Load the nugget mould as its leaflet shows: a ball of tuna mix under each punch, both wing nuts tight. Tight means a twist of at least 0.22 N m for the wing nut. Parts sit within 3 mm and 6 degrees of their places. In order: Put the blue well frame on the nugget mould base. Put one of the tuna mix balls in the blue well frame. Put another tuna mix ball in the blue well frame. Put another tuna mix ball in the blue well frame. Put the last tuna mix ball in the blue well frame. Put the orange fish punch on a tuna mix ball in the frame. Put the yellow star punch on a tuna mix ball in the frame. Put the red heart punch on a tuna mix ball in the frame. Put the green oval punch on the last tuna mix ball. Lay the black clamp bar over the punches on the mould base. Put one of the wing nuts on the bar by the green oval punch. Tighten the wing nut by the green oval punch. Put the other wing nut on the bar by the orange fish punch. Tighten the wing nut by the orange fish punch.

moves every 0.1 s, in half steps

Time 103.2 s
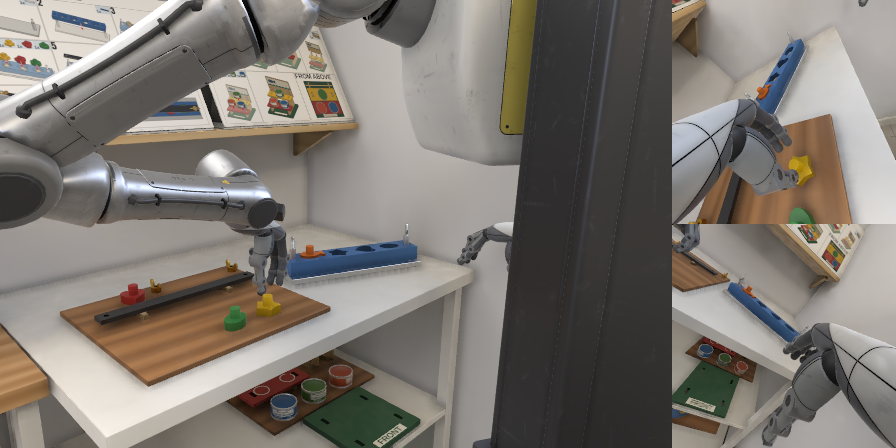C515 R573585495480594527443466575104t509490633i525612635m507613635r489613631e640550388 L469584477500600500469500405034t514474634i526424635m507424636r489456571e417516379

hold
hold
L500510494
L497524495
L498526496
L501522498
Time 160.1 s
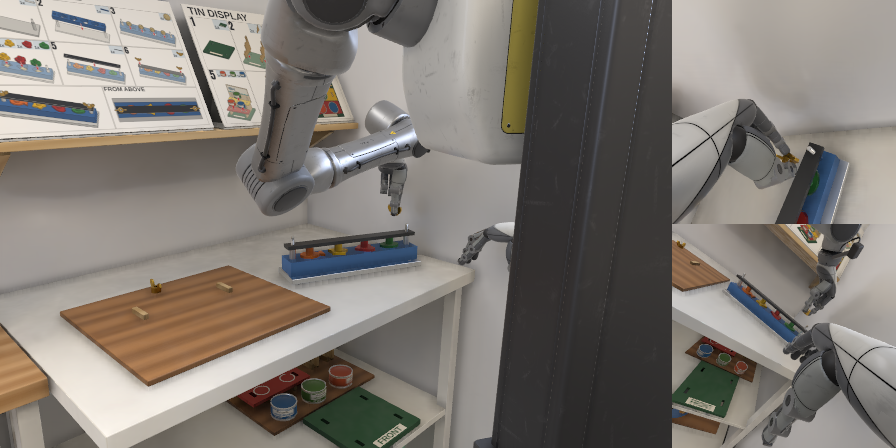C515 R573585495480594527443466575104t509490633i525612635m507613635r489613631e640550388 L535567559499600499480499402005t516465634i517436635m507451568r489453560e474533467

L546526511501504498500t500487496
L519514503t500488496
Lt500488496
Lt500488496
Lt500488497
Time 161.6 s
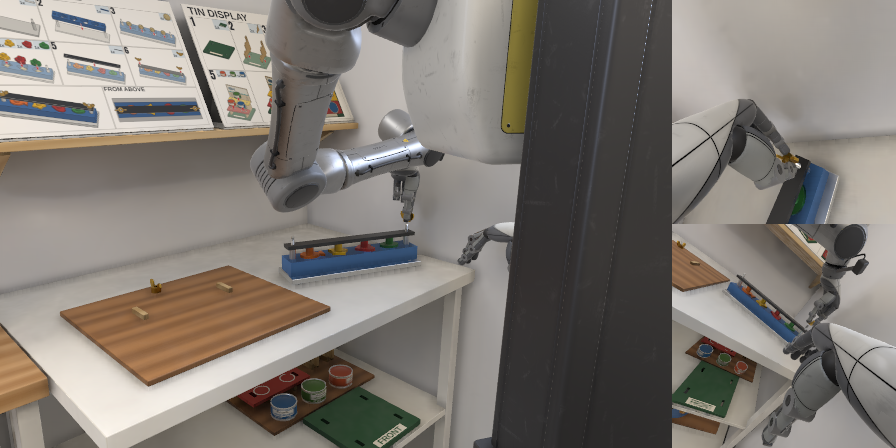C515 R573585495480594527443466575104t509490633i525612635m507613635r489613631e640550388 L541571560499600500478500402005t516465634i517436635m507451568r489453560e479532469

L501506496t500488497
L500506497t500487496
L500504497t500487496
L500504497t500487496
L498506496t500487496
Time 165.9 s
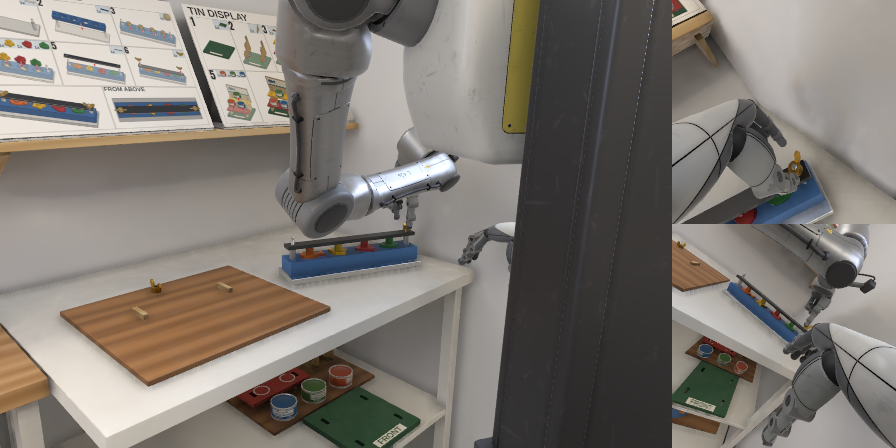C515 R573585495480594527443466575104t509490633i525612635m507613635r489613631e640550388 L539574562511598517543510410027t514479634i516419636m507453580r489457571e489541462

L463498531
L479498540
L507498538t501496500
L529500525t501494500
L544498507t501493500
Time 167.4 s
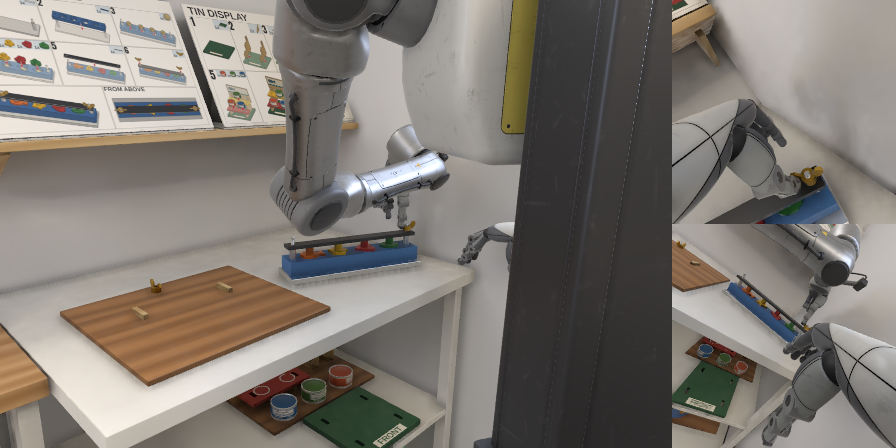C515 R573585495480594527443466575104t509490633i525612635m507613635r489613631e640550388 L533574566511598516543510410032t513484635i516419636m507453580r489457571e487540463

L511498536t501496499
L534498522t501495499
L547498504t501494499
L550498482t501495500
L546498466
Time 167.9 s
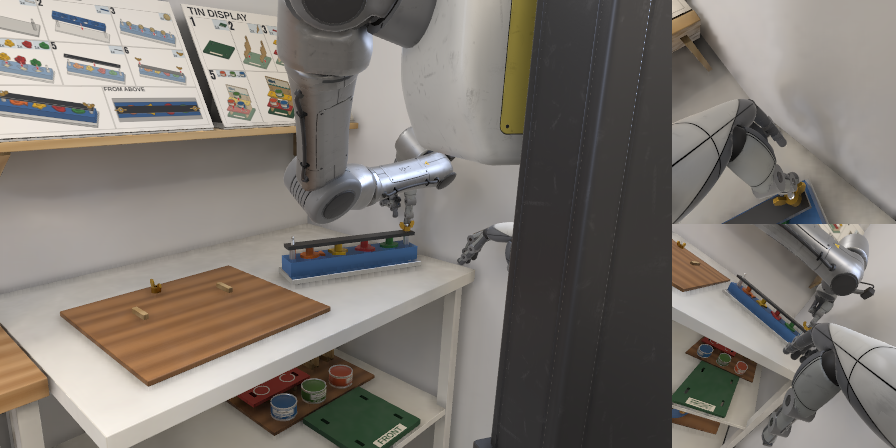C515 R573585496480594527443466575104t509490633i525612635m507613635r489613631e640550388 L540575570511598516543510410024t514476633i516419636m507453580r489457571e493537467

L527498457
L501500456t499505501
L472500465t499506501
L453500481t499506501e461508484
L446498504t499505500
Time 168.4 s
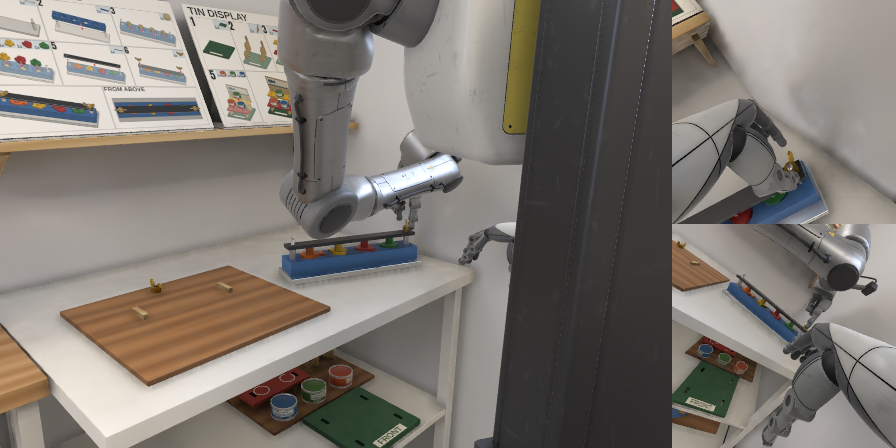C515 R573585495480594527444466575104t509490633i525612635m507613635r489613631e640550388 L539574562511598517543510410026t514478634i516419636m507453580r489457571e490541462

L452498522
L469500536
L492498540
L519498533t501495500
L537498519
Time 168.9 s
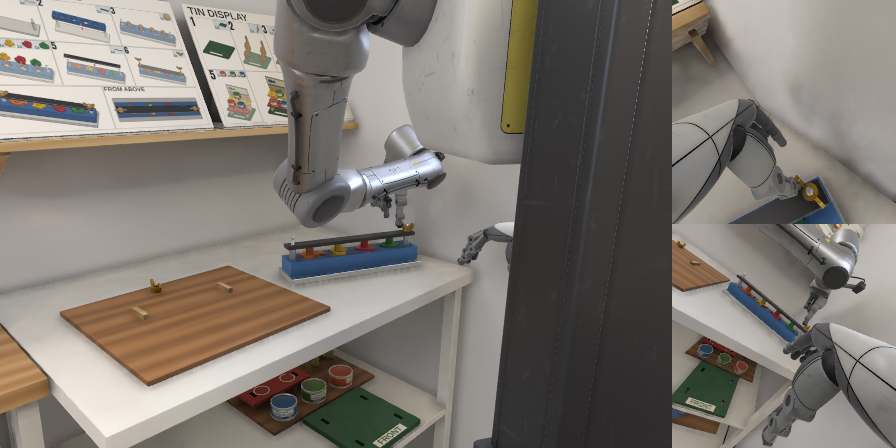C515 R573585495480594527443466575104t509490633i525612635m507613635r489613631e640550388 L534575570511598516543510410032t513484634i516419636m507453580r489457571e489537466

L549498498t501493500
L550498479t501495499
L540498463e512512486
L521500455e496518480
L493502457t499506501
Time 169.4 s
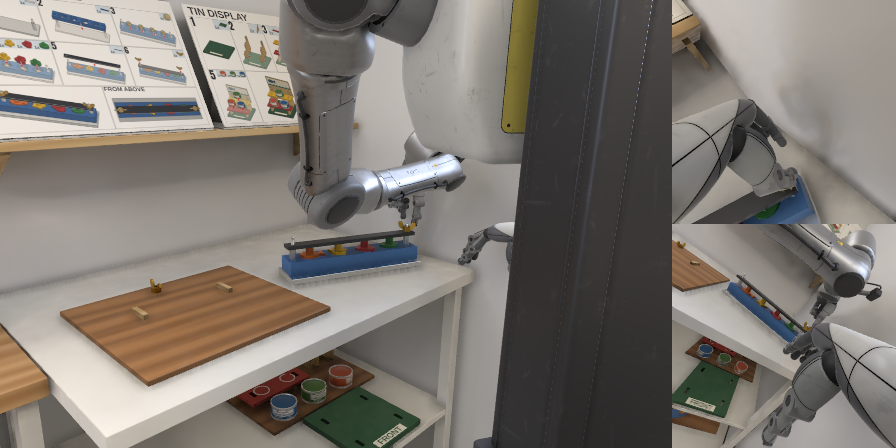C515 R573586496480594527443466575104t509490633i525612635m507613635r489613631e640550388 L543575566511598516543510410020t515473633i516419636m507453580r489457571e494539465

L467500468t499507501
L451498489t499507501
L447498510t499506501
L456500526
L471498536
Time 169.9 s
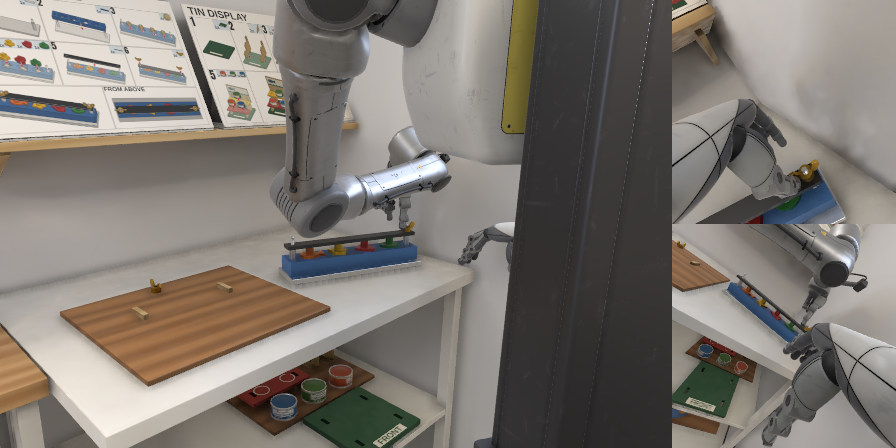C515 R573585495480594527443466575104t509490633i525612635m507613635r489613631e640550388 L533575565511598516543510410032t513484635i516419636m507453580r489457571e487541462

L500498537t501497500
L520498528t501495500
L519498514t501494499
L511498502t501494499
Lt501494499
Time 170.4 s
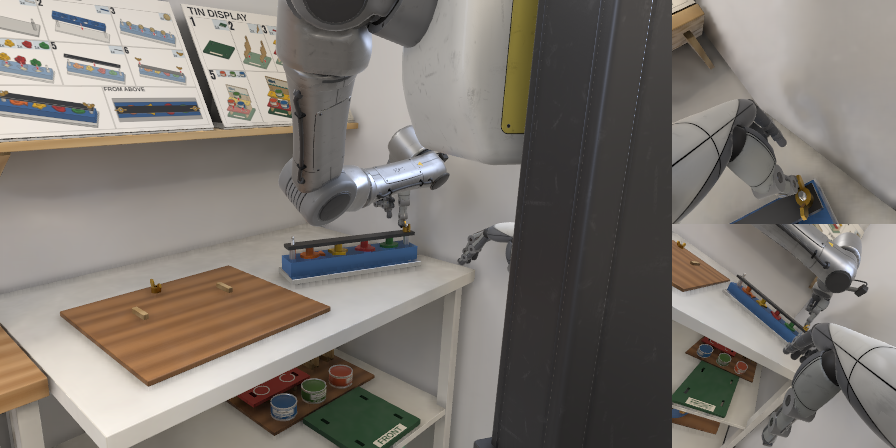C515 R573585495480594527443466575104t509490633i525612635m507613635r489613631e640550388 L535575571511598516543510410030t513482634i516419636m507453580r489457571e491537466

hold
L501494498t501497500i500503500
L500480497t501496500i500506500e492494506
L500468494501498498500t501494501
L506470481500486500500t502491500i500506499
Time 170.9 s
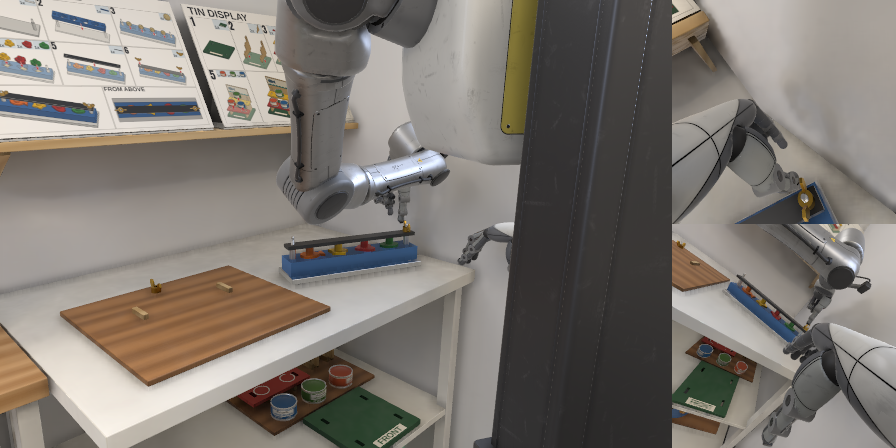C515 R573586496480594527443466575104t509490633i525612635m507613635r489613631e640550388 L535572571511598517543510410022t514476634i517423636m507453580r489457571e490537467

L513482469500476500500t501496500i500506499
L520492462502470501500t501496500i500505500e528504495
L521498460502468501500t501491498i501510498m500500499r500500499e521498503
L520504462500468500500t500501500i500499500m500501500r499500500e520494507
L517512465500470500500t500498499i500503499m500501500r499500500e519494509
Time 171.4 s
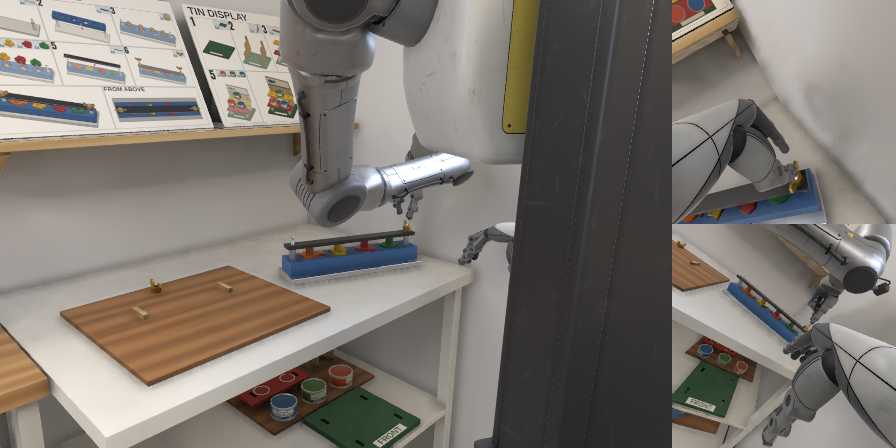C515 R573585495480594527443466575104t509490633i525612635m507613635r489613631e640550388 L540570562507598520564511424007t516466633i517433634m507453580r489457571e495538466

L511522478499480502500t500488497i501512497m500500498r500500498e506490511
L504530490499494502500t500501501i499498501m500499500r501500500e491490513
L497520497500514500500t500497500i500501500e471494506
L498510496498528499500t499509502i499490502m500500502e457498497
L496510499497534500500t499505501i498490503
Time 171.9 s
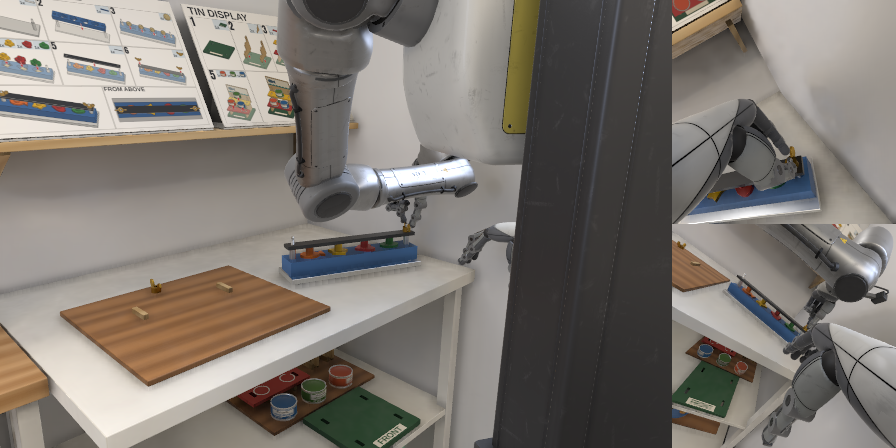C515 R573585495480594527443466575104t509490633i525612635m507613635r489613631e640550388 L541574559506598520563512424005t516465633i517436634m507453580r490457571e491536468

L497506500497536500500t499505501i498490503
L499502502498536499500t499503500i499494501
L498498499501536498500i500499500
L497496497501536498500i501501499
L497496497500534500500i501503499
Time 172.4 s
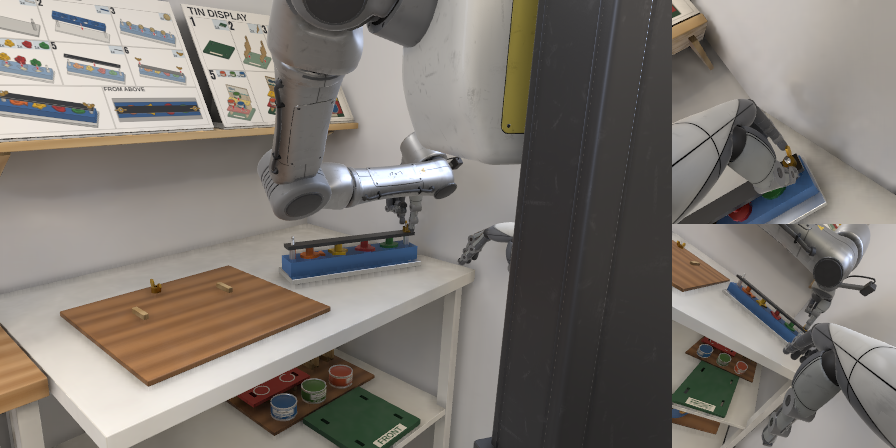C515 R573585496480594527443466575104t509490633i525612635m507613635r489613631e640550388 L541576560511598517539511409016t515471634i516425636m507453581r490457571e480535467

L497496497498534499500t500500501i501504499
L497496497500532497500t500496500i501507499m500500499
L497496497501532498500t501488497i502515496m500500497r500500498
L497496497500532500500t502481494i503522494m500500496r500500497
L498496499500532500500t502484495i503518495r500500497
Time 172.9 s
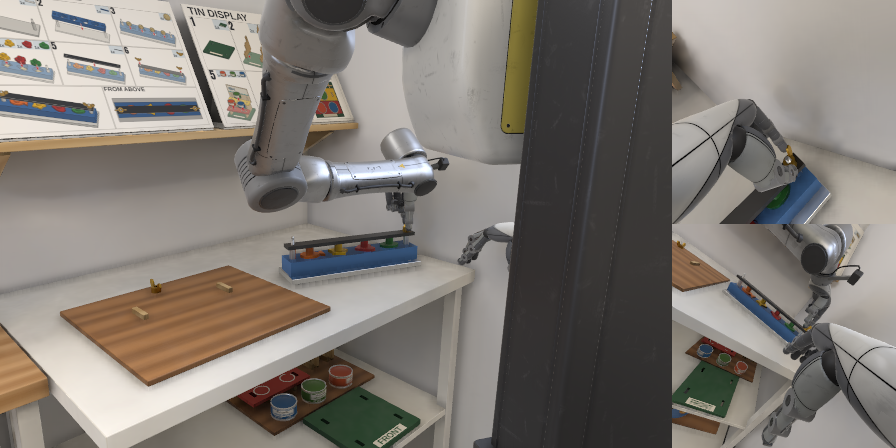C515 R573585495480594527443466575104t509490633i525612635m507613635r489613631e640550388 L541576560516598512508511401008t516467633i516431635m507453578r490457569e471532467

L498496499501530498500t500489497i502513497m500500497r500500497
L498496499501530498500t500493498i501509497m500500497r500500497
L500496500500530500500t500495499i501506498m500500497r500500497
L500496500500528500500t500497500i501504499m500500497r500500497
L498496499500526500500t500498500i501503500m500500497r500499497
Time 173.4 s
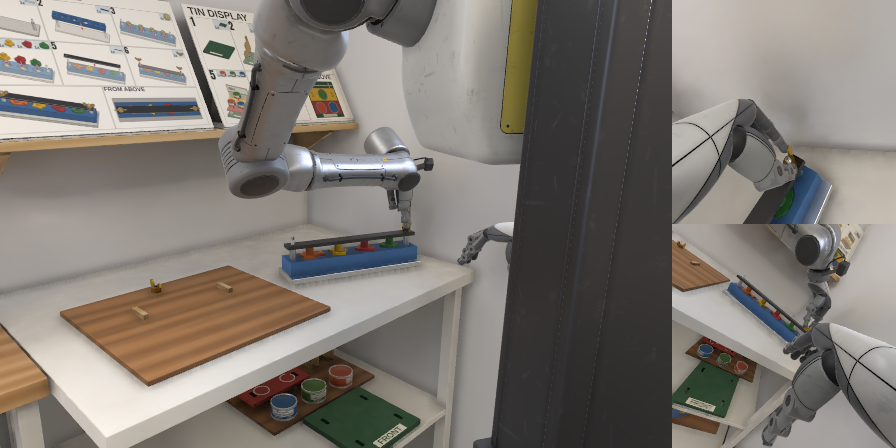C515 R573585495480594527443466575104t509490633i525612635m507613635r489613631e640550388 L541576560518598508483511402008t516467634i516431635m507453573r490456565e464527469

L498496499500526500500t500499500i501502500r499498499
L500498500500526500500m500500501r500499501
L500498500500524500500t499500500i501502500m500500503r500500503
L500498500500522500500r500501503
L500498500500520500500t500501500m500500503r500501503
